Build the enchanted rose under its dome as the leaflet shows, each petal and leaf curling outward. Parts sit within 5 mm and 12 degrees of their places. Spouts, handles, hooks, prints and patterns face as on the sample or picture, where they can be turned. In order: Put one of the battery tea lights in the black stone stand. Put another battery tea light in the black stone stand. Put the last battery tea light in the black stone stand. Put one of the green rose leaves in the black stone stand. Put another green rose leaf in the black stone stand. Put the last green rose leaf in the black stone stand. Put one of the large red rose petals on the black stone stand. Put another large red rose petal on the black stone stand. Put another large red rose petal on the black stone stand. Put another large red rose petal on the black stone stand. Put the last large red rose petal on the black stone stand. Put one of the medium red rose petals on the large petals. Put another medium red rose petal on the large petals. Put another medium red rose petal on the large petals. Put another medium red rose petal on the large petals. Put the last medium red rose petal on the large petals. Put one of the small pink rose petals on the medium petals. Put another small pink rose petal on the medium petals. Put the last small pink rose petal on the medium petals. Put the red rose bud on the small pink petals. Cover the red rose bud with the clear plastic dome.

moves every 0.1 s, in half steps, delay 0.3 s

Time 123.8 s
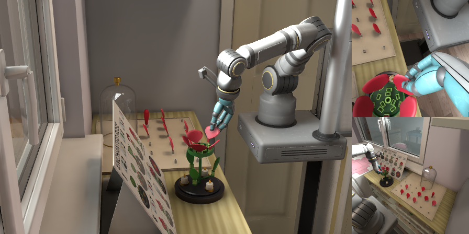C521 R530629556451585483561548563000t513535603i517545605m504544605e603565587

R495508504
R494510503499500495500e498516483
R495512501e503518483
R496514500e504520481
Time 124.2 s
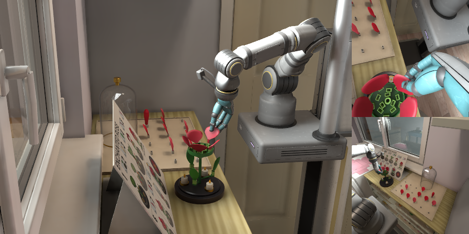C521 R529630557454587483563546563000t513535603i517545605m504544605e603566586

R496516500e506520482
R497518501
R497520501
R496516500
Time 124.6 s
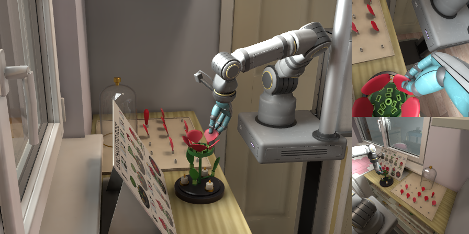C521 R529633556455588482564545562000t513535603i517545605m504544605e603570583

hold
R496506500
hold
hold
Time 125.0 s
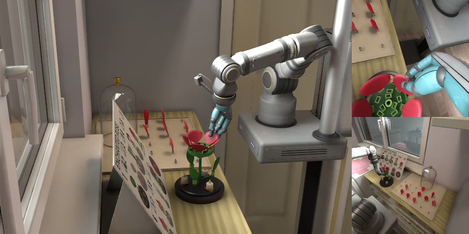C521 R529635557455588482564545562000t513535603i517545605m504544605e603571582

hold
Re489488510
Re483478518
R496504500t500506498i500496499m500497499
R497502501t500499500i500499500m500499500
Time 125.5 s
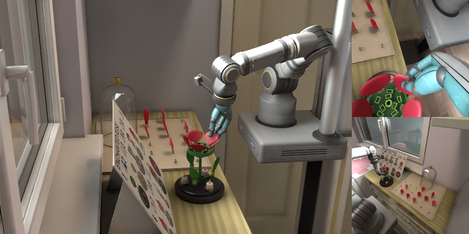C521 R529635557455588482564545562000t513535603i517545605m504544605e603571582

R497500501i500501500m500501500
R499498502t500499500i500502500m500502500e506506494
R499498502t500499500i500503500m500503500e508512491
Rt500498500e512514488
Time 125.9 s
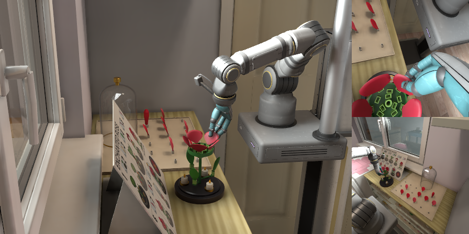C521 R529635557455588482564545562000t513533604i518546606m504545605e601568585

R504490505
R510474506m500501500
R518464517501488498500i500501500m500502500
R521466531499470497500t500498501m499502500e518460548
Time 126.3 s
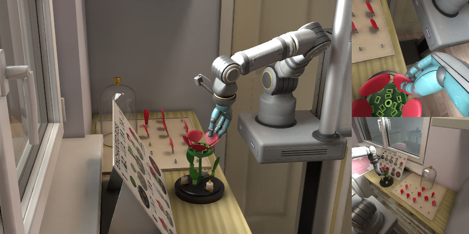C521 R529635556455588482564545562004t513532604i517548606m504547605e603570583

R517482547498448492500i500501500
R506502557497430489500e501442574
R496518562500418488500t500499500e489444575
R488526565500412488500
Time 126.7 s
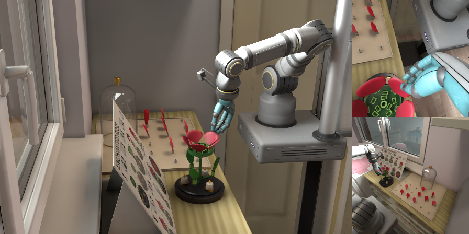C521 R532630558456588480560545566006t513531604i518549606m504549605e605567587

R482528563502410489500t500498500i500501500m500502500
R478528561502410489500
R474528561504410489500t500499500i500501500m500501500
R472530560506410490500
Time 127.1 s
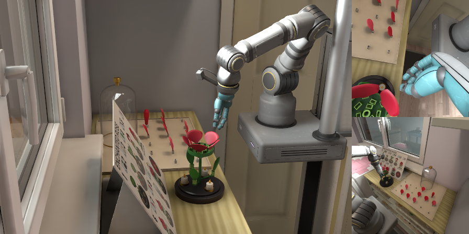C521 R532631567474590464531543585008t513529604i518550606m503550605e604557599

R469530558508410491500
R467530557508412491500
R464528553508412491500
R462528554509412492500
